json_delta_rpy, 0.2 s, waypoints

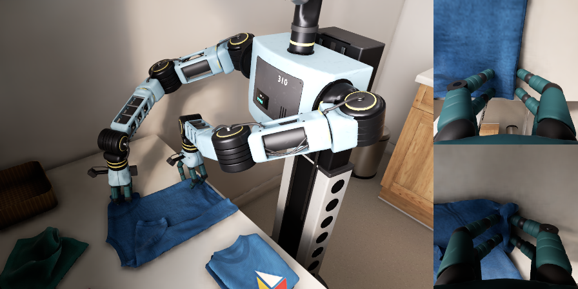R 519 -195 14, 0 0 -100, -30 -96 0, 13, tips 19 -17 128, 19 13 127, -19 12 127, -19 -12 127. L 285 -181 15, 0 0 -100, 17 -99 0, 35, tips 19 25 131, 19 -26 130, -19 -26 130, -19 25 131. Base. Camera 629 626 759, -40 -73 -56, -89 46 3

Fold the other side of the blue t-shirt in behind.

{"right": {"position": {"x": 0.7, "y": 2.8, "z": -1.4}, "grip": 0.00, "thumb": {"thumb_x": 0.0, "thumb_y": 13.2, "thumb_z": -3.6}, "index": {"index_x": 0.0, "index_y": -17.2, "index_z": -7.3}, "middle": {"middle_x": 0.0, "middle_y": -17.3, "middle_z": -7.4}, "ring": {"ring_x": 0.0, "ring_y": 18.3, "ring_z": -7.3}}, "left": {"position": {"x": 0.2, "y": 1.6, "z": -2.2}, "rotation": {"roll": -0.3, "pitch": 0.0, "yaw": 0.0}, "grip": 0.24, "thumb": {"thumb_x": 0.0, "thumb_y": -3.9, "thumb_z": 0.0}, "index": {"index_x": 0.0, "index_y": 4.5, "index_z": -0.1}, "middle": {"middle_x": 0.0, "middle_y": 4.5, "middle_z": 0.0}, "ring": {"ring_x": 0.0, "ring_y": -4.4, "ring_z": -0.1}}, "base": {"forward": 0.0, "left": 0.1, "turn_left": 0.0}}
